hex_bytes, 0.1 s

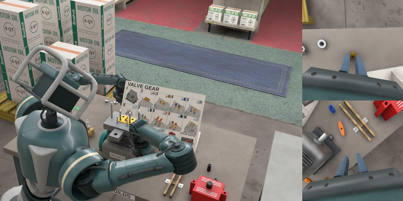R 26 1023 1107, 17 98 12, 60 0 -80, 24. L -98 1145 1701, 13 98 17, 79 0 -61, 16. Base. Camera 1165, 3 54 84, 100 -5 0

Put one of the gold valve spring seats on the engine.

800800800800800800C72800800800800800800FFF800800800
